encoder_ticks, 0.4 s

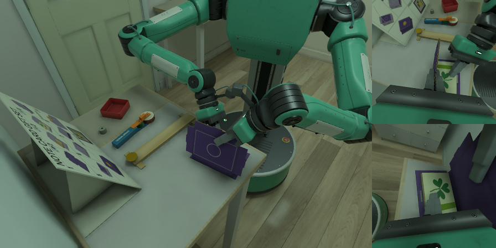R joints 81 30 -91 106 -118 51 -10, 610 30 36, 38 51 -77, 91 -6 41, 0. L joints 57 22 -37 90 -103 88 -50, 670 53 118, 12 -65 -75, -98 6 -21, 3. Torso joints 518. Base. Camera 1087 213 598, -61 -39 -68, -50 86 -5
2966,2387,1014,3254,701,2629,1936,0,2695,2298,1624,3068,872,3045,1484,3,518,0,0,2048

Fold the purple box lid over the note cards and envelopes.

2960,2383,1009,3243,706,2627,1929,0,2680,2299,1620,3059,850,3005,1441,0,517,0,0,2048
